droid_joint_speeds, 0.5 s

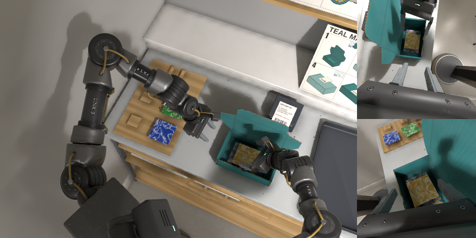R joints 80 13 -107 68 -33 24 -124, 595 22 121, -5 67 -74, 99 11 3, 105. L joints 116 36 -124 122 -42 -1 -84, 503 163 266, 21 -35 -91, -96 -25 -13, 44. Torso joints 872. Base. Camera 69 -204 1574, 27 33 -90, 70 -71 -5

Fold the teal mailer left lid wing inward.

[-0.07, 0.33, 0.20, 0.58, 0.11, -0.56, 0.35, 0.05, -0.25, -0.04, 0.02, -0.90, -0.11, 0.57, -0.48, 0.60, 0.002, 0.000, 0.000, 0.000]
